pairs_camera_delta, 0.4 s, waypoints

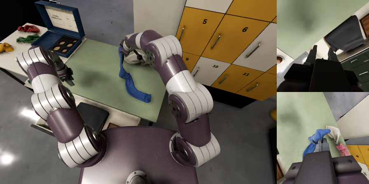R -86 -271 809, -27 -11 96, 54 -84 5, 4. L -463 -72 859, 0 49 87, 34 82 -46, 40. Base. Head 0 60. Camera 1025, 0 -50 -87

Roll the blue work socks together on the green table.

R: position x=+13 y=+42 z=+14 rotation rx=-1.8 ry=+2.4 rz=-13.9 grip=-4 | L: position x=-1 y=+0 z=+1 rotation rx=+0.1 ry=-0.1 rz=+0.4 | base forward=+0 left=+0 turn_left=+0.0
